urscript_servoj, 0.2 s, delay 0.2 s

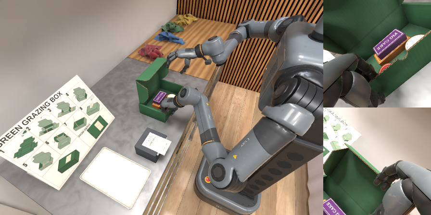R joints 44 58 -66 133 4 -69 79, 530 -38 1035, 38 11 -92, 89 23 40, 64, tips 17 6 123, 27 87 125, 6 87 125, -16 87 121. L joints 15 42 -52 119 5 -73 61, 492 108 847, 0 1 -100, -100 7 0, 8, tips 17 -35 123, 25 -60 124, 6 -59 124, -13 -42 58. Torso joints 693. Base. Camera 259 657 1555, 30 -59 -75, -89 -45 -1
servoj([0.7734, 1.0055, -1.1436, 2.3270, 0.0620, -1.2009, 1.3837]) # right
rq_move(85) # right
set_thumb([0.017, 0.006, 0.123]) # right
set_index([0.027, 0.087, 0.125]) # right
set_middle([0.006, 0.087, 0.125]) # right
set_ring([-0.016, 0.087, 0.121]) # right
servoj([0.2612, 0.7365, -0.9008, 2.0824, 0.0861, -1.2717, 1.0721]) # left
rq_move(233) # left
set_thumb([0.017, -0.035, 0.123]) # left
set_index([0.025, -0.060, 0.124]) # left
set_middle([0.006, -0.059, 0.124]) # left
set_ring([-0.013, -0.042, 0.058]) # left
set_torso([0.693])
set_base([0.000, 0.000, 0.0000])

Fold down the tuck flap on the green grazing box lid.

servoj([1.0568, 0.7763, -1.0341, 2.1173, 0.5458, -1.5220, 1.3148]) # right
rq_move(84) # right
set_index([0.027, 0.086, 0.125]) # right
set_middle([0.006, 0.086, 0.125]) # right
servoj([0.2531, 0.7235, -0.9145, 2.0294, 0.0685, -1.2269, 1.0776]) # left
rq_move(228) # left
set_thumb([0.017, -0.034, 0.123]) # left
set_index([0.024, -0.060, 0.124]) # left
set_middle([0.006, -0.060, 0.124]) # left
set_ring([-0.013, -0.041, 0.063]) # left
set_base([0.000, 0.000, 0.0003])
